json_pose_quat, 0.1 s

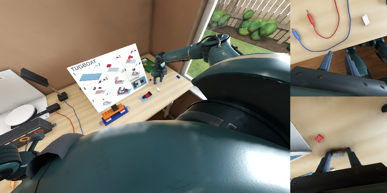R 471 -468 792, 0 0 -100, -19 -98 0, 47. L 298 218 869, -1 -1 -100, -52 -85 1, 38. Base. Head -37 54. Camera 87 -44 1349, 47 -36 -80, -61 -79 0
{"right": {"position": [0.471, -0.468, 0.792], "rotation": [0.000, 0.996, -0.094, -0.002], "gripper": 0.047}, "left": {"position": [0.298, 0.218, 0.869], "rotation": [0.007, 0.963, -0.270, -0.003], "gripper": 0.038}, "base": [0.000, 0.000, 0.000], "head": [-0.653, 0.934]}

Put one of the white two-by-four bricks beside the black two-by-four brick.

{"right": {"position": [0.472, -0.468, 0.796], "rotation": [0.002, 0.996, -0.094, -0.004]}, "base": [0.000, 0.000, 0.001]}
